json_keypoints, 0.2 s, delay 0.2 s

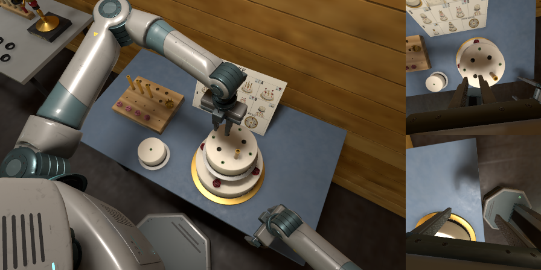R 425 -239 152, 0 15 -99, -100 1 0, 128. L 535 61 388, 0 0 -100, 26 -97 0, 30. Base. Camera 231 -172 1116, 30 33 -90, 69 -72 -3
{"right": {"points": [424.3, -257.0, 270.5, 498.6, -239.9, 151.9, 350.6, -239.1, 151.6]}, "left": {"points": [534.4, 61.1, 508.4, 541.2, 36.6, 388.5, 528.3, 85.3, 388.4]}, "base": [0.0, 0.0, 0.000]}

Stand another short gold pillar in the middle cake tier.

{"right": {"points": [424.2, -257.2, 270.4, 498.6, -240.4, 151.8, 350.6, -239.6, 151.4]}, "left": {"points": [541.6, 176.5, 464.2, 548.2, 152.5, 344.1, 535.2, 201.2, 344.3]}, "base": [0.0, -0.1, 0.000]}
